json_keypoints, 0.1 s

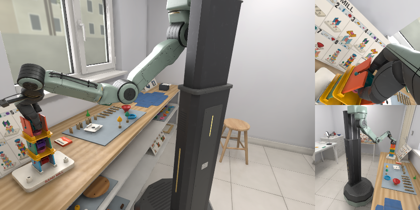R 208 680 250, 12 -13 -98, 93 36 7, 16, tips 20 30 149, 21 76 150, 8 54 78, -14 51 69. Base. Camera -619 632 595, 76 -55 -35, -57 -82 4
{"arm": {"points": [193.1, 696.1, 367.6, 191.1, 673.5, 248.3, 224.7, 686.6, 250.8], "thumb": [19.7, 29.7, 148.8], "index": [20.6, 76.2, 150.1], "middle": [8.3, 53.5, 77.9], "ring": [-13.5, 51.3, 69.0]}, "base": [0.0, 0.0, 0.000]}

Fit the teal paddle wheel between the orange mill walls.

{"arm": {"points": [193.1, 696.0, 367.7, 198.1, 676.4, 248.9, 217.7, 684.0, 250.4], "thumb": [19.6, 32.7, 147.8], "index": [20.6, 73.2, 149.1], "middle": [8.3, 53.6, 78.2], "ring": [-13.5, 51.2, 69.1]}, "base": [0.3, 0.0, 0.000]}
